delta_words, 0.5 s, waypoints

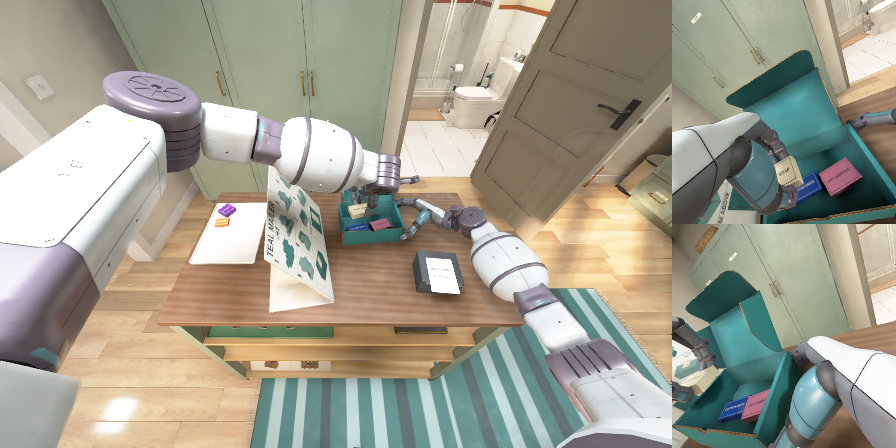R 228 660 630, -86 50 -7, -8 1 100, 119, tips 21 -21 147, 30 142 146, 6 141 148. L 93 567 605, -1 100 2, 32 2 -95, 40, tips 21 -27 153, 30 -87 155, 6 -88 154. Base. Head 0 47. Camera 1546, 0 73 68, 100 0 0

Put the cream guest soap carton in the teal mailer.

R right 0 tipaway 0t500509503i500495502m499496501 L right 1 down 12 away 10 tipaway 1 close 15t500489498i500507499m500504499
